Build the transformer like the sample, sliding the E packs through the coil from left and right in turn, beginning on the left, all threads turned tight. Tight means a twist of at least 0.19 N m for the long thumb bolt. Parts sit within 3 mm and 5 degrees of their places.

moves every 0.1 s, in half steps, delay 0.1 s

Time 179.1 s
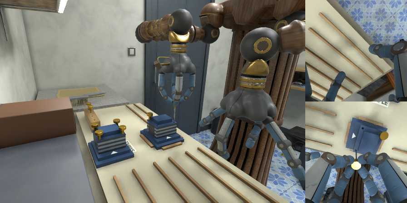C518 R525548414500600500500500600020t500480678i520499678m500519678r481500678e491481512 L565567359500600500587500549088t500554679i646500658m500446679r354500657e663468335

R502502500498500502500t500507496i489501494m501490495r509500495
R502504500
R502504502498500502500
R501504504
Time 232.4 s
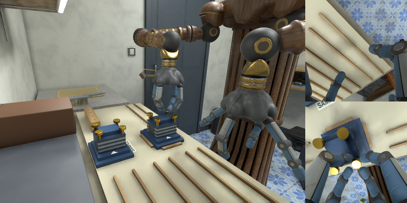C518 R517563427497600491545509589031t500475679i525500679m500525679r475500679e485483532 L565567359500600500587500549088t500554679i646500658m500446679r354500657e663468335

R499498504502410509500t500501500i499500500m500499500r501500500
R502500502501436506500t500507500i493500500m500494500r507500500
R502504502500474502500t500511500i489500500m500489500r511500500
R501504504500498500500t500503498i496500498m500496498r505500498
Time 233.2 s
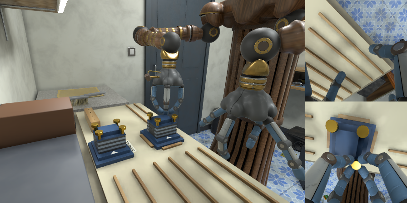C518 R517564427497600490527510596020t500480678i520499678m501520678r481500678e485483532 L565567359500600500587500549088t500554679i646500658m500446679r354500657e663468335

R500498502498594491500i487502493
R502498502498592491500e503522496
R501498504498592491500r513499493
R501498504498592491500e502520500
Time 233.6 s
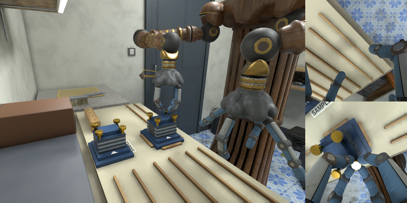C518 R517564428497600491583507555020t500481678i520499678m501520678r480500678e486488533 L565567359500600500587500549088t500554679i646500658m500446679r354500657e663468335

R502498502496594491500
R502498502496594491500e502520502
R502498502498592491500i488503494m497487493r513496492
R502498502498592491500
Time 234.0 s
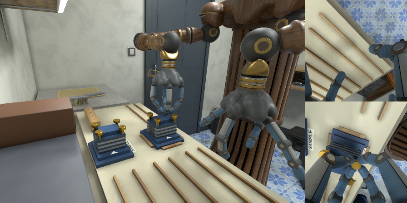C518 R517564428497600491598501478020t500481678i519499677m500520678r480500678e486492533 L565567359500600500587500549088t500554679i646500658m500446679r354500657e663468335

R502498502496594491500
R502498502496594491500e506528499
R502498502498592491500
R502498500496594491500e507528497
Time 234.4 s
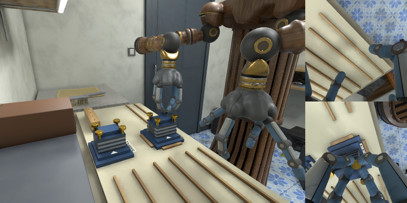C518 R517564428497600491566495425020t500481678i519500677m500520678r480500678e487498533 L565567359500600500587500549088t500554679i646500658m500446679r354500657e663468335

R502498502496596491500
R502498502496598489500e508532500
R500498500496598489500
R502498500496596491500t500507496i488503494m500485492r514498493
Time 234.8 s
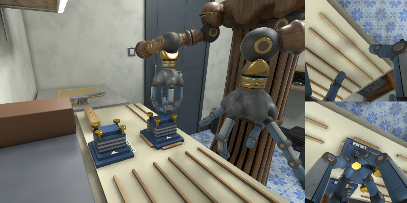C518 R517564428498600491497491400020t500481678i520500678m499520678r480500678e489505533 L565567359500600500587500549088t500554679i646500658m500446679r354500657e663468335

R502498502496596491500e511534498
R500498502496598491500
R502498500496598491500
R502498502496596491500e513532496
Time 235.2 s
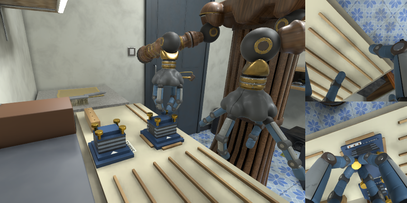C518 R517564428498600491430492429020t500481677i520500678m500520678r481500678e492513533 L565567359500600500587500549088t500554679i646500658m500446679r354500657e663468335

R502498502498596491500
R500498502498598491500
R500498502495598493500e520542494
R502498502495598493500
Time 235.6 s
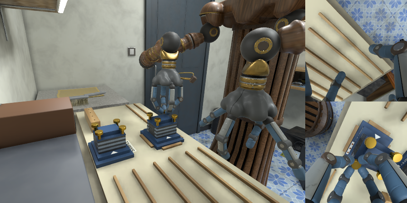C518 R517564428497600491400497496020t500481678i520500678m500520678r481499678e495521532 L565567359500600500587500549088t500554679i646500658m500446679r354500657e663468335

R502498502496598491500e522540492
R502498502496600491500
R502498502496602491500e527540487
R502498502496602491500t500508496i487502493m500487493r512498494
